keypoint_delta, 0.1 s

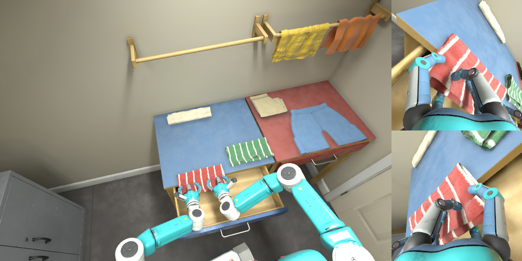R 60 1056 397, -21 49 85, 10 87 -48, 0, tips 0 4 113, 36 0 123, 0 16 121, -37 0 124. L -86 1055 362, -21 49 85, -10 -87 48, 0, tips 0 -5 112, 36 0 123, 0 -16 122, -36 0 124. Base. Camera 1868, -4 83 56, 100 5 0

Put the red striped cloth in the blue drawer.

R501502492t500504497i500500500m500492497r500500500 L501502492t500495496i500500500m500509496r499500500 B500500500
